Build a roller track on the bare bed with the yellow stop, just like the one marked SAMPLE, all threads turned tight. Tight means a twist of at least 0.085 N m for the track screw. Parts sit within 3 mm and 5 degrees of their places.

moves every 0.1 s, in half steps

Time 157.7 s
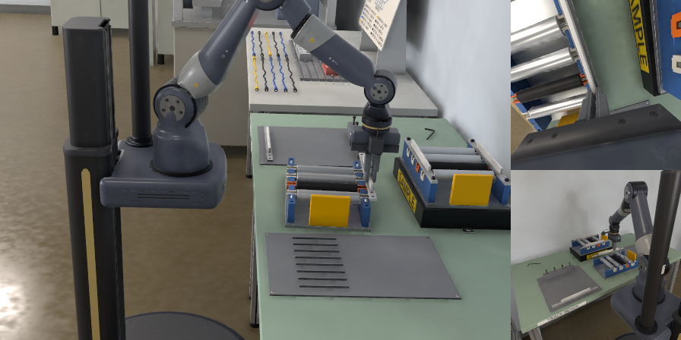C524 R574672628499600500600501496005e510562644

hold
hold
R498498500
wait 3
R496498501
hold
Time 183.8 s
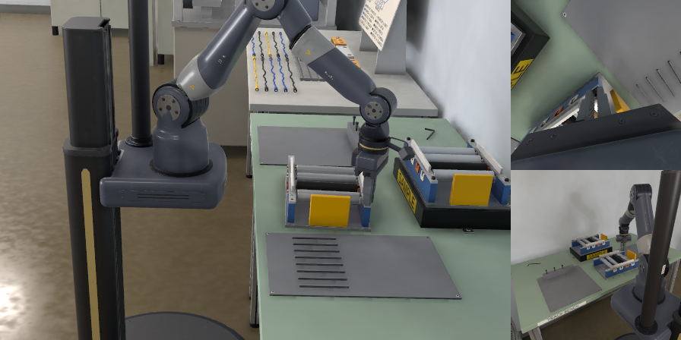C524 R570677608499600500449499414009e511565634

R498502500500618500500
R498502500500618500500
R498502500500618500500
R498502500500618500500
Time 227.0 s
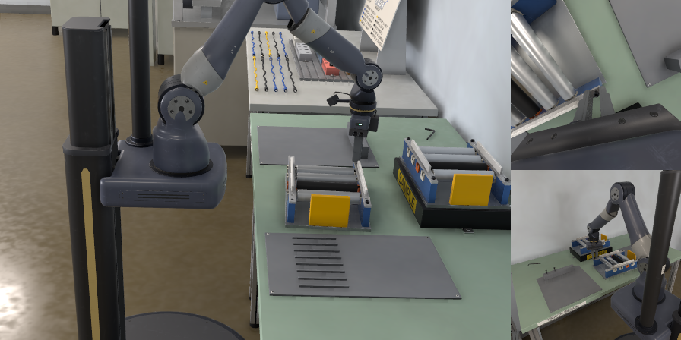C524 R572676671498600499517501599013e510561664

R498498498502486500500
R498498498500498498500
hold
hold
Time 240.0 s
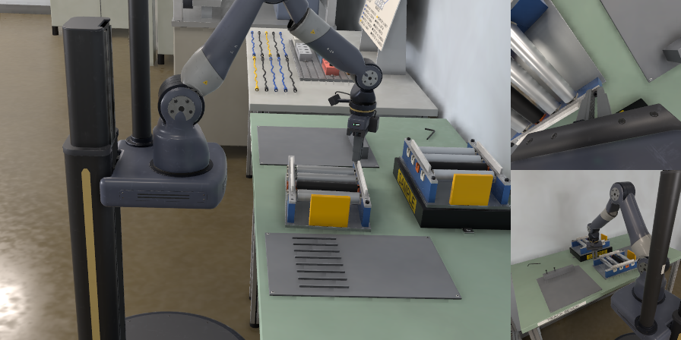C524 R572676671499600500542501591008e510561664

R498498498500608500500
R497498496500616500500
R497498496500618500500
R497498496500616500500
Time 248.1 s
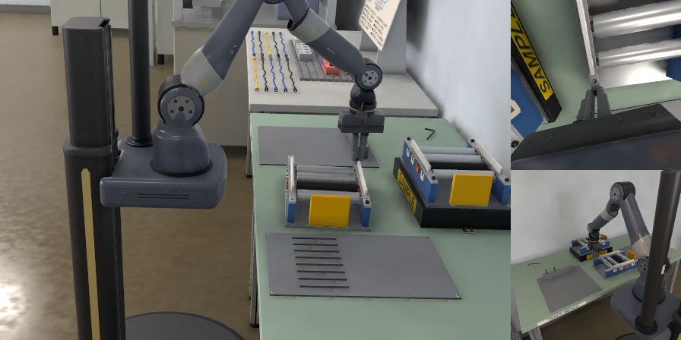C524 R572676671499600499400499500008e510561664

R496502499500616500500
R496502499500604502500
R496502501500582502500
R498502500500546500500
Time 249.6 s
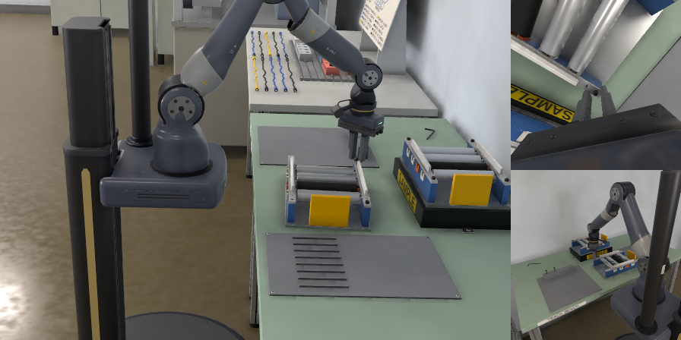C524 R572676671499600500424499565019e510561664

R498486498
R498472500500498500500
R499456506500490500500
R501450516500478500503
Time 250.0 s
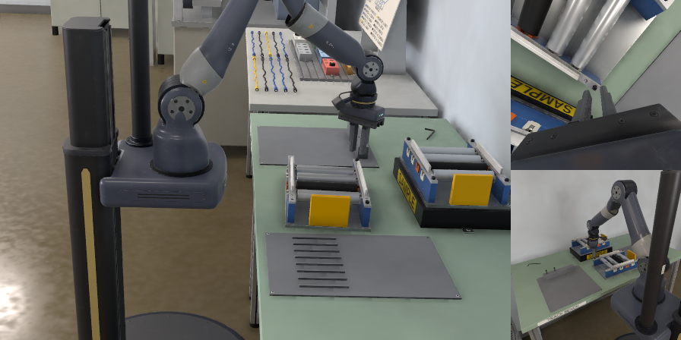C524 R572670672499600500421499561020e508559664

R503456528500464500500
R503472538500452500500
R505484552500436500500
R507492564500422500500
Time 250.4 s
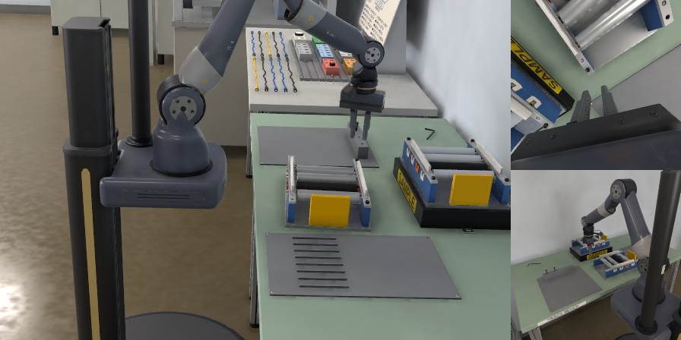C524 R574664682499600499403499524022e505558667

R508498570500414500500
R507500572502410500500
R507498574502408500500
R507498574500408500500
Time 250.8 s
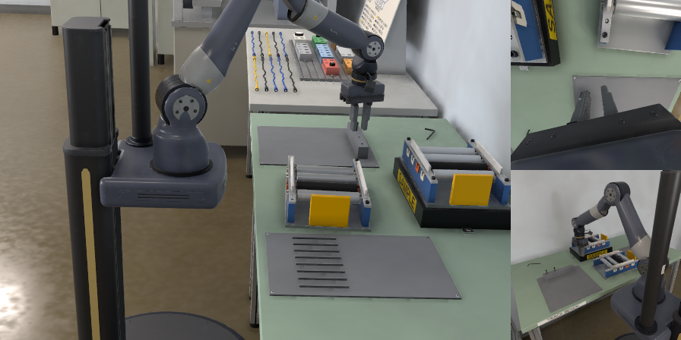C524 R576664698499600499410499457022e508561674

R507500574500406500500
R507500572502408500500
R509498574502408500500
R509498574500406500500
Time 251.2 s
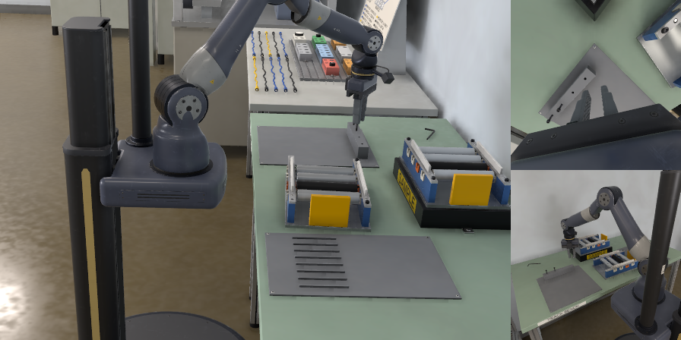C524 R578664714499600499458499409022e510565682

R507500572500408500500
R507498574502406500500
R507498574502406500500
R507500572500408500500
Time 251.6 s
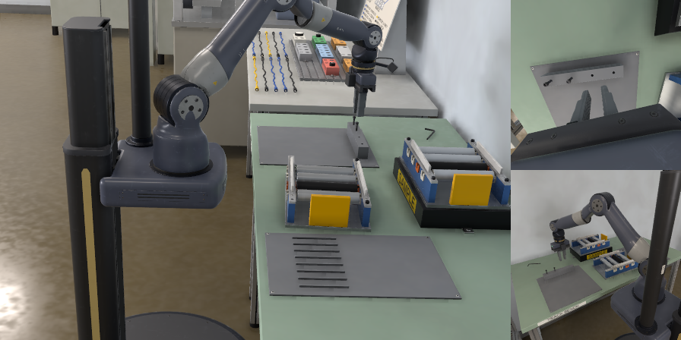C524 R580664731500600499527499404022e513571690

R508500566500414500500
R507502560502424500500
R504514546502440500500
R504526534500456500500
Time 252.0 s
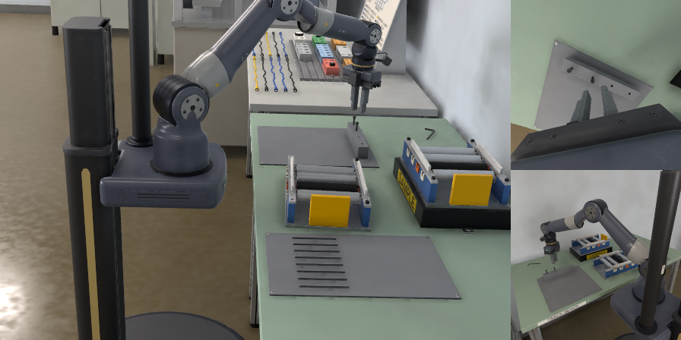C524 R582667743499600499571500430022e516578697

R501528518500476500500
R499524504502490500500
R498514498
hold
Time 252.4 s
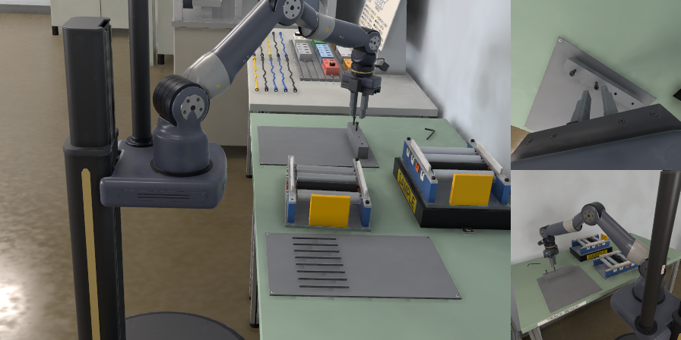C524 R582671744499600500577500436022e518581700

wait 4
R499498496
hold
hold
hold
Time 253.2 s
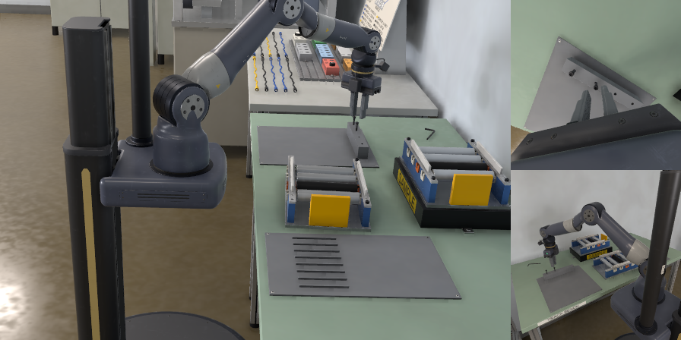C524 R582671744499600500576500436022e518581700

R498510498
R498522498
R498526498
R498524498
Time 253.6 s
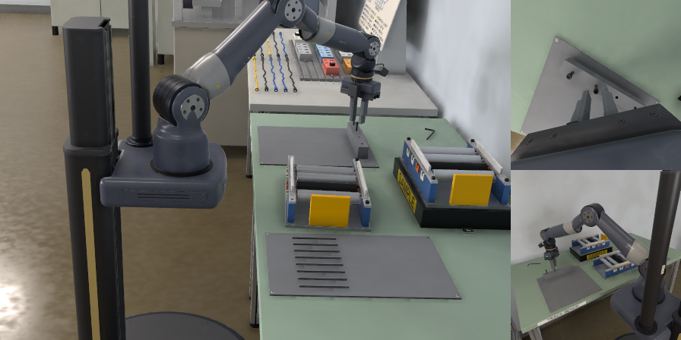C524 R582676744499600500576500436022e519583700

R498512498
hold
R500498498
R500498498500500498478
hold
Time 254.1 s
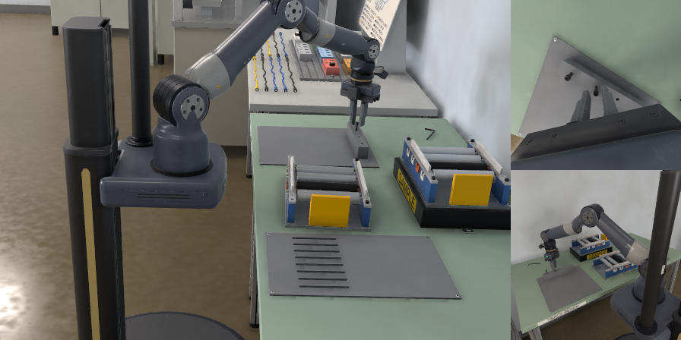C524 R582677744500600499576500436020e519583701

hold
hold
hold
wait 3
R498486498
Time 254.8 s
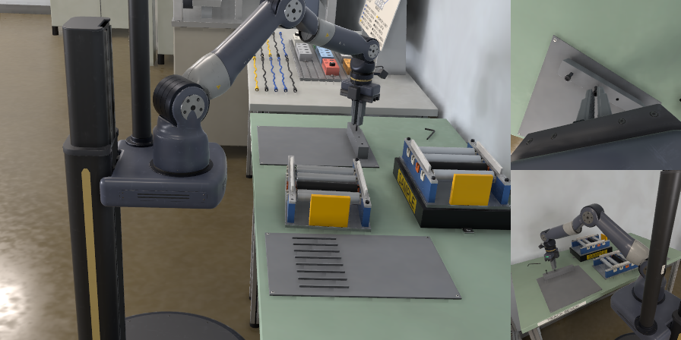C524 R582677744500600499577500436009e519583701

R498470498
R498444498
R497422494500498500500
R493408483500494500500
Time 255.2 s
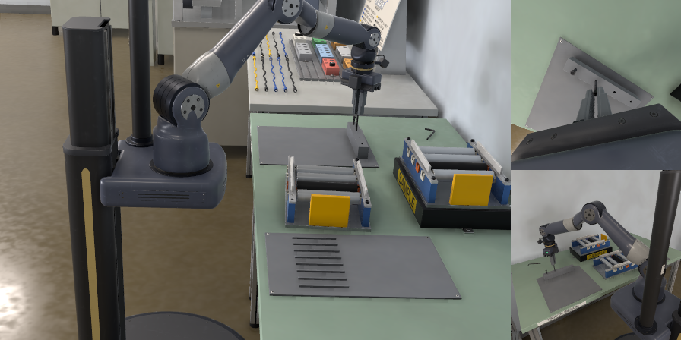C524 R582666744500600499577500436009e517579699

R486410468500492502500
R476430443500484502500
R468454422500476500500
R461476407500472500500
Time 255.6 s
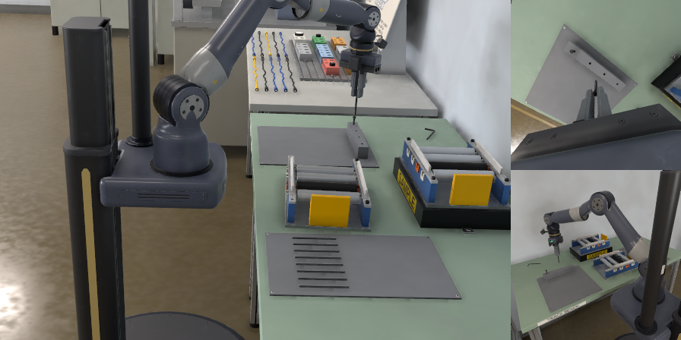C524 R578651733500600500584500446009e509568690

R458490402498472500500
R457498398498470500500
R459498398500470500500
R459498398500470500500
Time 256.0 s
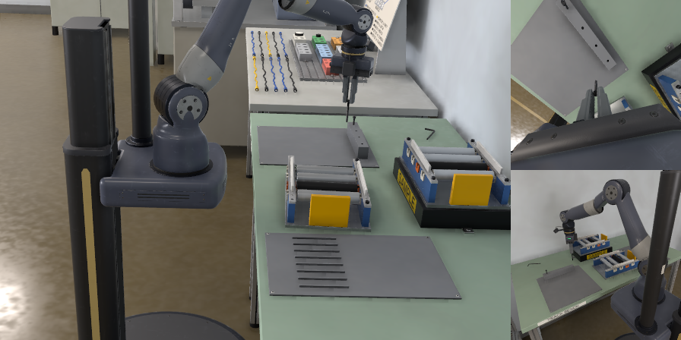C524 R569651712500600500594500465009e500557678

R460498400500470500500
R457498398498470500500
R458498400498470500500
R460498400500470500500
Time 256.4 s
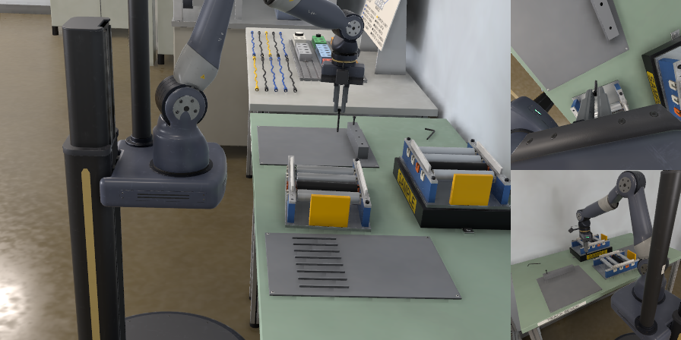C524 R560650690499600500599501488009e490551668

R459500398500470500500
R459500398498470500500
R457498398498470500500
R460498400498470498500
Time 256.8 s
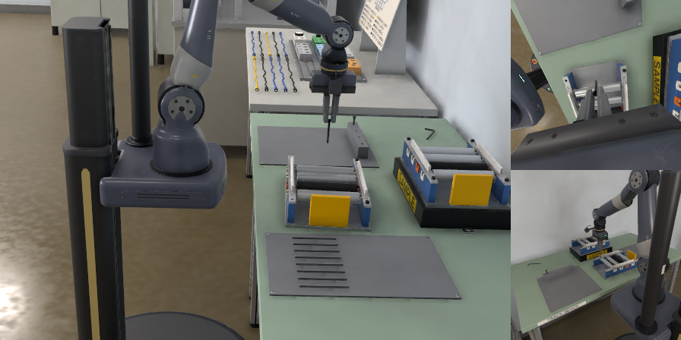C524 R551651669499600501599501510009e480547660

R460498400498470498500
R460498400498470500500
R459498398498470500500
R460500400498470500500
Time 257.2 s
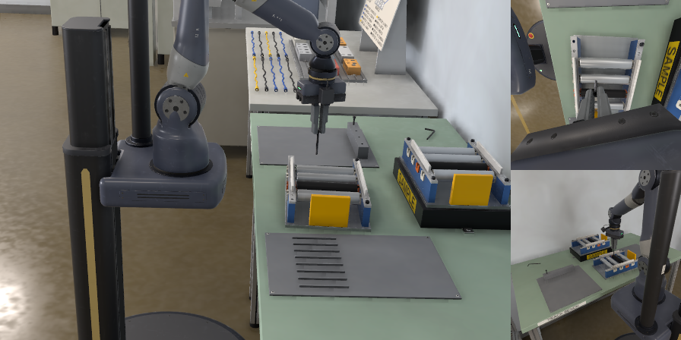C524 R542650648500600501595500532009e472545656

R459500398498468500500
R461500397498470500500
R462498399498470500500
R462500403498470500500
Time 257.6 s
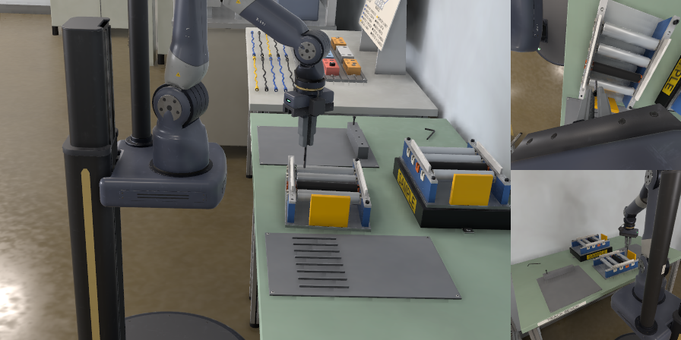C524 R533650626500600501585500553009e468545653

R463502407498472500500
R473514428498480500500
R483526450498486500500
R491532473
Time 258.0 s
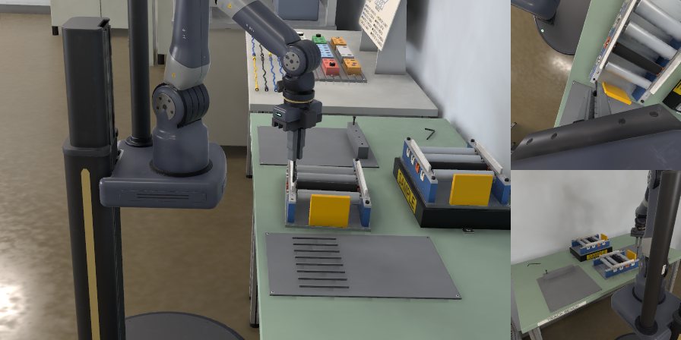C524 R526653611500600501575500566009e470546649

R496528489
R500516498
R500504500500498500500
hold
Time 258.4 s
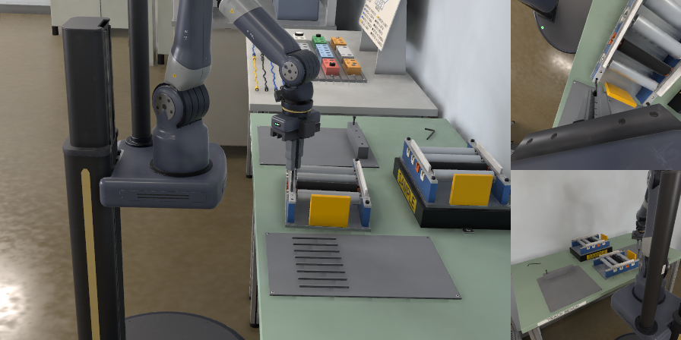C524 R526657610499600500574500567009e473546647

R500500500500500500500
hold
R502508500
R502514500
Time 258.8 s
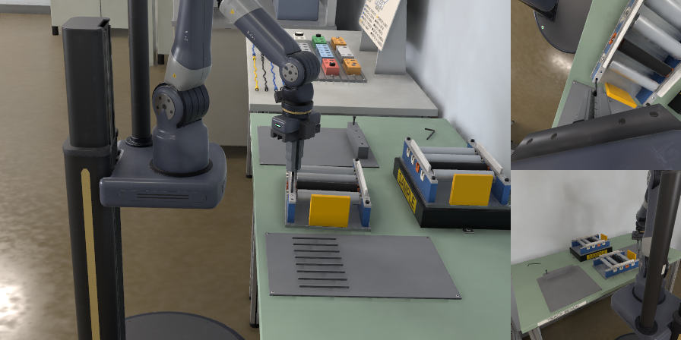C524 R526659609499600500574500567009e473546647

R504520499
R502522500
R502518500
R500514500
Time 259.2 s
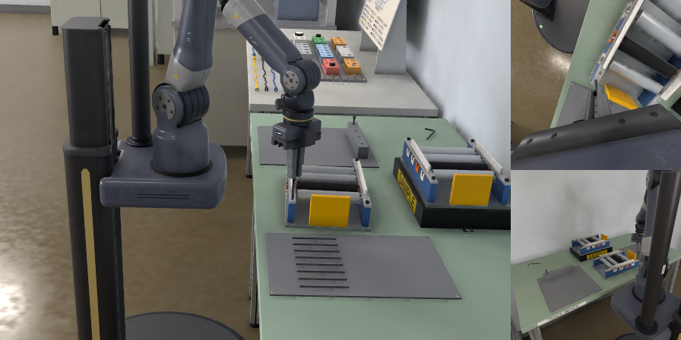C524 R527663609499600500574500567009e476547645

R500514500
R500512500
R498506500
hold
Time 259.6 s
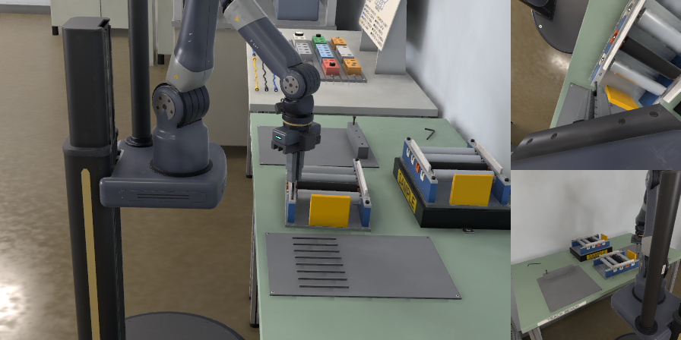C524 R527665609499600500574500567009e478548644

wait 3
R500500500
R502502502
hold
hold
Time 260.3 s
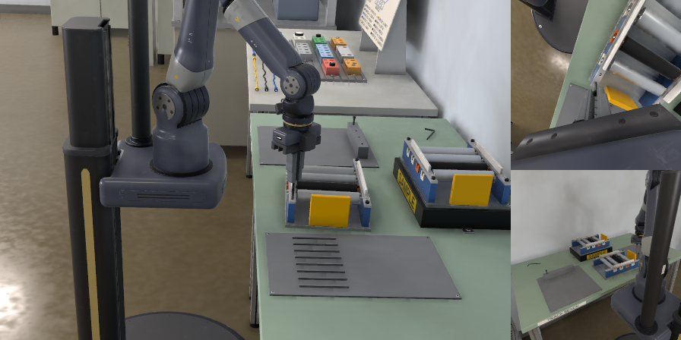C524 R527665610499600500574500567009e478548644

hold
R500512500
R500528500
R500542500
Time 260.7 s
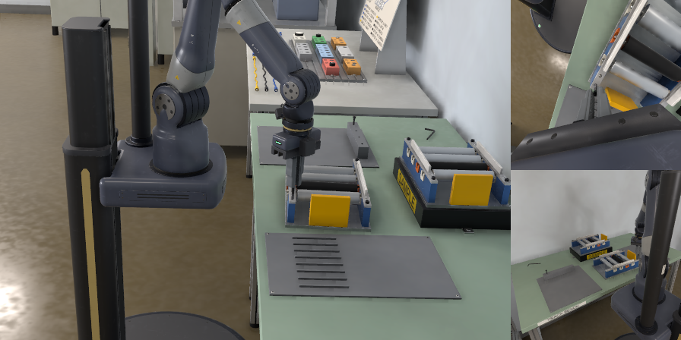C524 R527669610499600500574500567009e480548643

R500546500
R498540500
R498526500
R500510500
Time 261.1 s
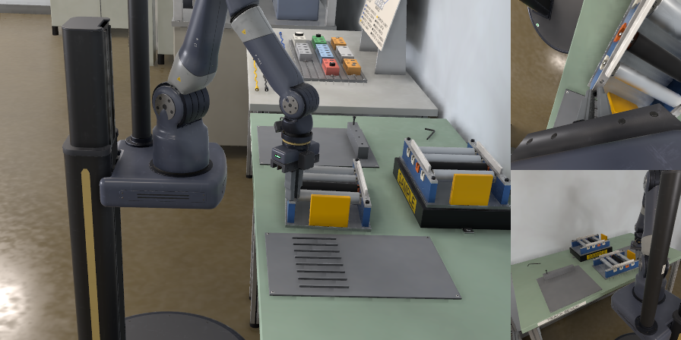C524 R527676610499600500574501567009e485551639

hold
hold
R500504500500532500500
R500504500500566500500
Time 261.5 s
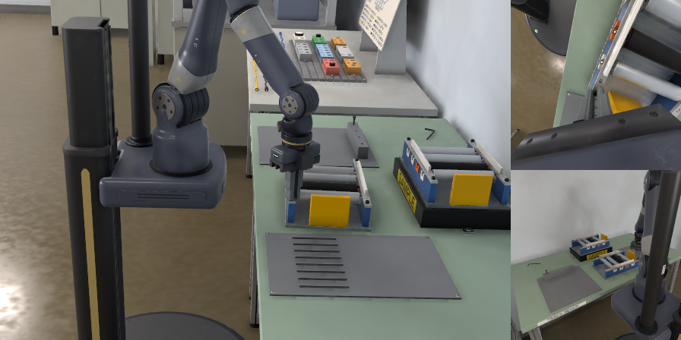C524 R527676610499600500584501554009e485551639

R500504500502594500500
R502504500502608500500
R502504500500618500500
R502504500500620500500
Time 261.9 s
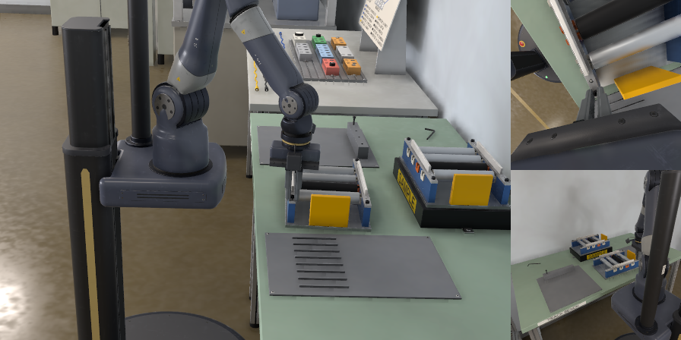C524 R527676610499600501597501478009e485551639

R502504500500618500500
R502502500500618500500
R502502500500620500500
R502502500500620500500
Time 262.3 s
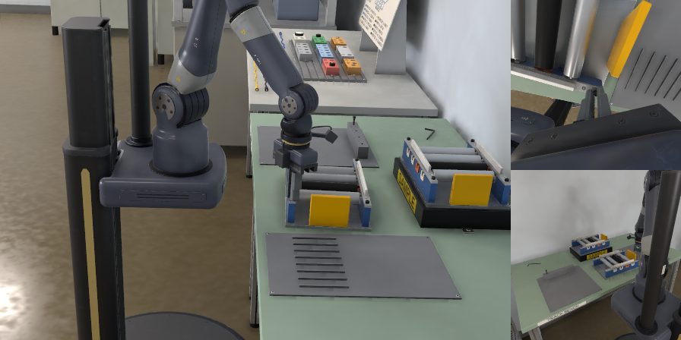C524 R527676610499600500545501411009e485551639

R502502500500618500500
R502502500500618500500
R502502500500618500500
R502502500500618500500
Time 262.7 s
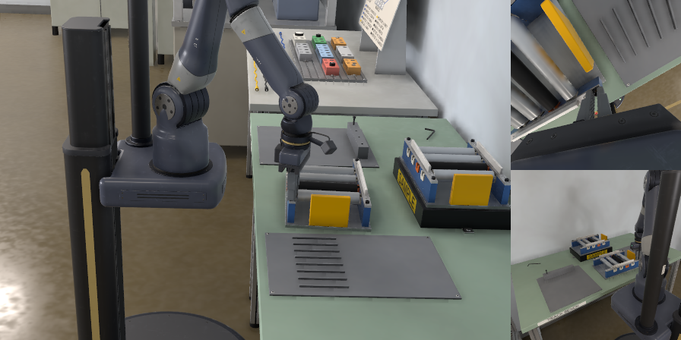C524 R527676610499600500461500408009e485551639

R502502500500618498500
R502502500500618498500
R502502500500618500500
R502502500500620500500
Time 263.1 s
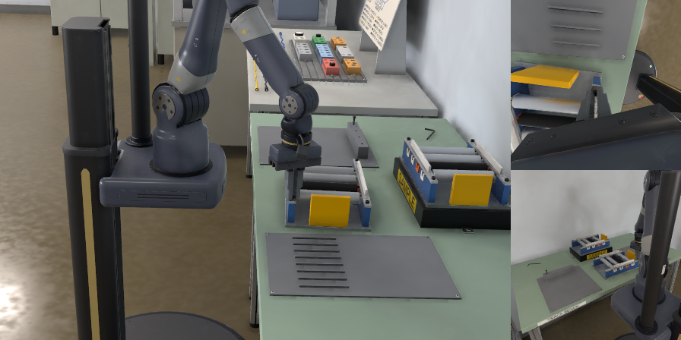C524 R527676610499600500404499471009e485551639

R502502500500620500500
R502502500500620500500
R502502500500616500500
R502502500500618498500
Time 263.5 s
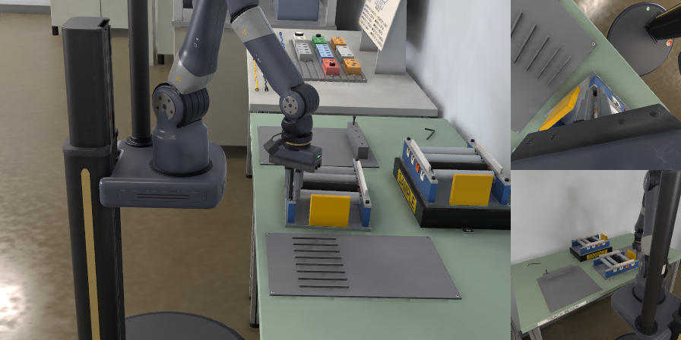C524 R527676610499600500417499556009e485551639

R502502500500618498500
R502502500500618500500
R500502500500618500500
R500502500500616500500
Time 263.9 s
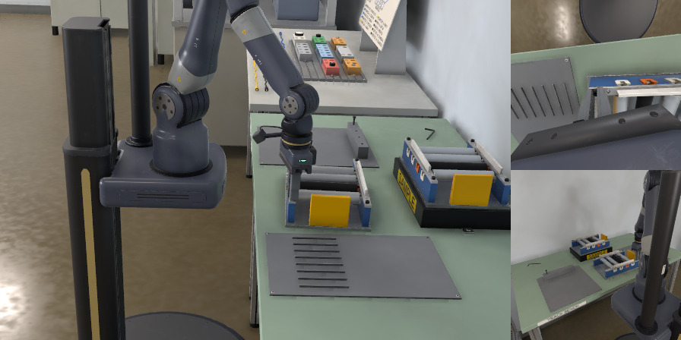C524 R527676610499600500489500599009e485551639

R500502500500602500500
R500502500500576500510
R500502500500516500507
R500500500500454500500
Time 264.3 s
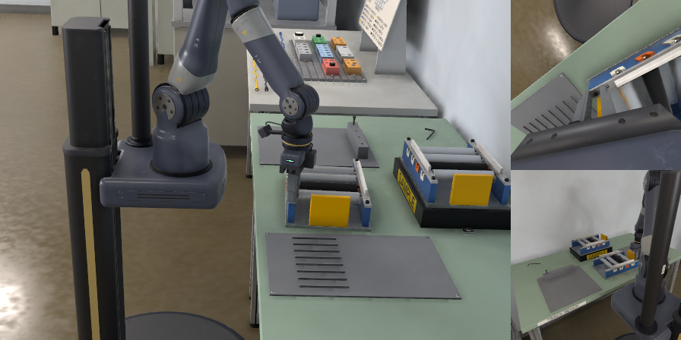C524 R527677610499600500522500598016e486551639

R500498500500412500500
R500496500500392500500
R500496500500384500500
R500496500500382500500
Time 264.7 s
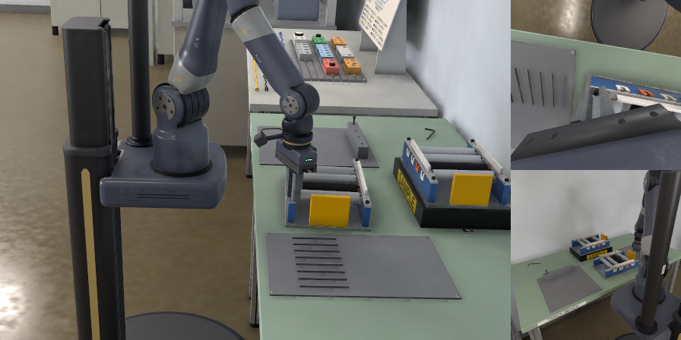C524 R527676610499600500445499584016e485551639

R500498500500382500500
R500498500500382500500
R498500500500382500500
R498500500500384500500
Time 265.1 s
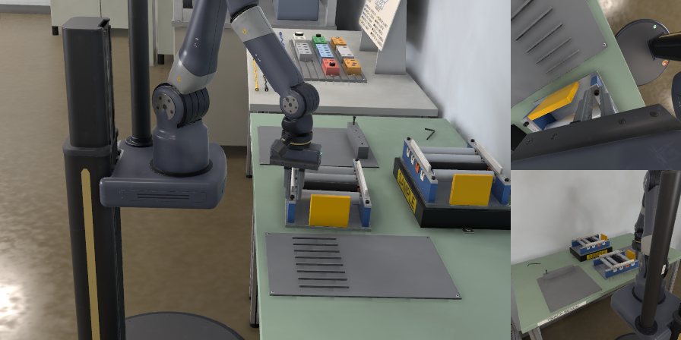C524 R527676610499600500401499511016e485551639

R500500500500384500500
R500500500500384500500
R500500500500384500500
R498500500500382500500
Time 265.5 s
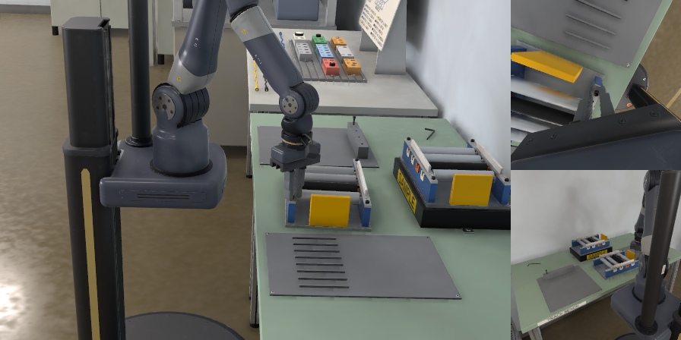C524 R527676610500600500428500431016e485551639

R498500500500382500500
R500498500500384500500
R500498498500384500500
R500500498500382500500
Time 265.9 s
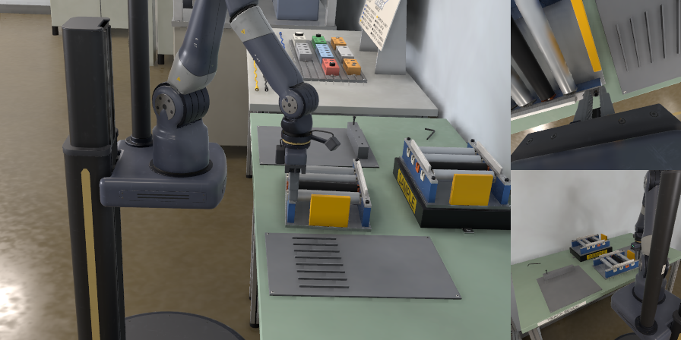C524 R527676610500600500507501400016e485550639

R500500500500384500500
R500500500498384500500
R498500500498382500500
R498500500500382500500
